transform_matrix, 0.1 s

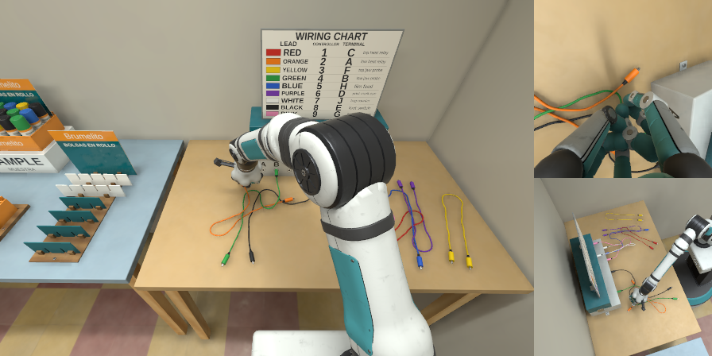R 656 258 901, 37 4 -93, 37 -92 11, 16, tips 0 24 107, 12 -4 147, 8 11 147, 5 -9 127, 23 9 80. Base. Head 0 45. Camera 24 188 1557, 71 0 -71, 0 -100 0
matrix: 0.848 0.375 0.374 0.656 0.390 -0.920 0.038 0.258 0.359 0.114 -0.927 0.901; gripper: 0.016; thumb: 0.000 0.024 0.107; index: 0.012 -0.004 0.147; middle: 0.008 0.011 0.147; ring: 0.005 -0.009 0.127; little: 0.023 0.009 0.080
base: 0.000 0.000 0.000
head: 0.001 0.785

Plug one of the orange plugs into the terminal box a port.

matrix: 0.838 0.399 0.373 0.657 0.412 -0.910 0.047 0.260 0.358 0.114 -0.927 0.898; gripper: 0.025; thumb: 0.000 0.028 0.099; index: 0.011 -0.004 0.146; middle: 0.007 0.010 0.147; ring: 0.012 -0.016 0.115; little: 0.020 0.007 0.092
